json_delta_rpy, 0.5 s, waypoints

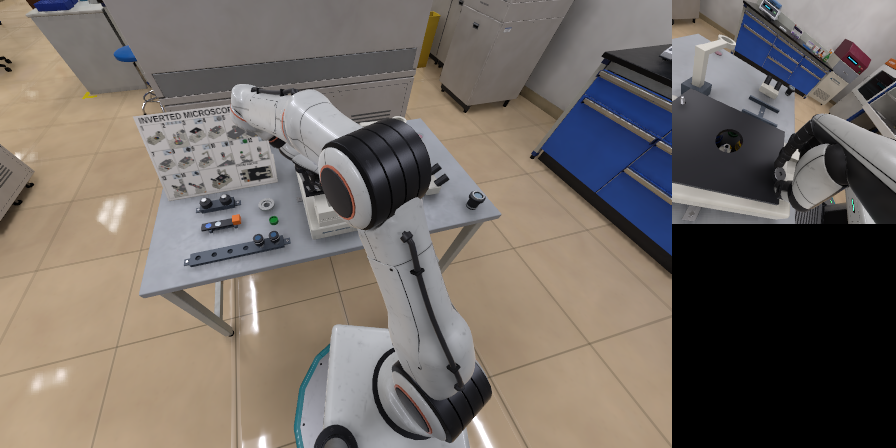R 566 267 889, 0 0 -100, 8 -100 0, 7, tips 14 46 176, 30 83 178, 9 64 98, -14 59 88, -31 58 80. Base. Camera 15 164 1434, 59 5 -80, 9 -100 0

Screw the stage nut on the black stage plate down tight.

{"arm": {"position": {"x": 0.2, "y": -0.1, "z": 0.8}, "grip": 0.10, "thumb": {"thumb_x": 9.1, "thumb_y": -5.7, "thumb_z": -0.7}, "index": {"index_x": -7.5, "index_y": 5.7, "index_z": -0.4}, "middle": {"middle_x": 0.0, "middle_y": -0.1, "middle_z": -0.8}, "ring": {"ring_x": 0.0, "ring_y": 0.0, "ring_z": 0.1}, "little": {"little_x": 0.3, "little_y": 0.0, "little_z": 0.1}}}
